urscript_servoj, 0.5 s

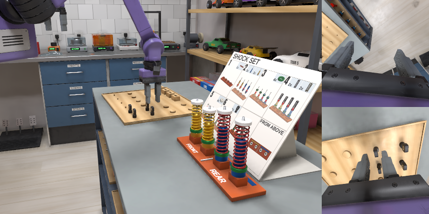R joints 125 6 -19 104 38 -29 -89, 451 -390 895, 0 0 -100, -79 61 0, 30. L joints 155 13 23 102 -4 -72 49, 490 165 1153, 0 0 -100, 0 100 0, 94. Torso joints 838. Base. Camera -474 -966 1220, 82 48 -31, 50 -86 0
servoj([2.1825, 0.0981, -0.3390, 1.8099, 0.6628, -0.5130, -1.5473]) # right
rq_move(174) # right
servoj([2.7053, 0.2322, 0.4014, 1.7776, -0.0718, -1.2555, 0.8467]) # left
rq_move(0) # left
set_torso([0.838])
set_base([0.000, 0.000, 0.0000])

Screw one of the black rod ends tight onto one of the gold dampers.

servoj([2.1500, 0.1087, -0.3257, 1.7950, 0.6635, -0.4854, -1.5586]) # right
servoj([2.7045, 0.2326, 0.4010, 1.7760, -0.0712, -1.2571, 0.8464]) # left
